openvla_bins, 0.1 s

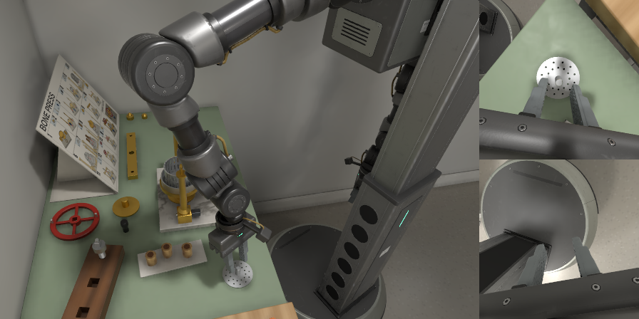R 465 154 1450, -26 79 55, 41 -43 81, 40. L -7 250 864, 8 84 54, -72 43 -55, 34. Base. Camera 1572, 6 -75 -66

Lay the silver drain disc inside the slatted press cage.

128 128 128 128 128 128 92 128 133 131 128 128 128 79 128 128 128
